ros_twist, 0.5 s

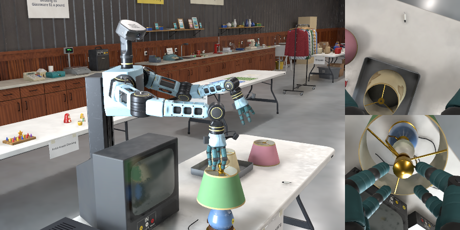R 525 -491 305, 0 0 -100, 31 -95 0, 33, tips 18 -24 131, 19 25 131, -19 24 131, -19 -25 131. L 693 129 342, 45 -8 -89, -17 -99 0, 112, tips 19 94 113, 19 -94 113, -19 -94 113, -19 93 114. Base. Camera 554 -2039 857, -13 97 -22, 99 13 -2

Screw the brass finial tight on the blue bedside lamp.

right_twist: {linear: {x: 0.016, y: -0.016, z: 0.001}, angular: {x: -0.01, y: 0.00, z: 1.14}}
right_gripper: {position: 0.022}
right_thumb: {thumb_x: 0.000, thumb_y: 0.014, thumb_z: 0.000}
right_index: {index_x: 0.000, index_y: -0.013, index_z: 0.000}
right_middle: {middle_x: 0.000, middle_y: -0.012, middle_z: 0.000}
right_ring: {ring_x: 0.000, ring_y: 0.012, ring_z: 0.000}
left_twist: {linear: {x: 0.000, y: 0.000, z: 0.000}, angular: {x: 0.00, y: 0.00, z: 0.00}}
left_gripper: {position: 0.112}
left_thumb: {thumb_x: 0.000, thumb_y: 0.000, thumb_z: 0.000}
left_index: {index_x: 0.000, index_y: 0.000, index_z: 0.000}
left_middle: {middle_x: 0.000, middle_y: 0.000, middle_z: 0.000}
left_ring: {ring_x: 0.000, ring_y: 0.000, ring_z: 0.000}
cmd_vel: {linear: {x: 0.000, y: 0.000}, angular: {z: 0.000}}
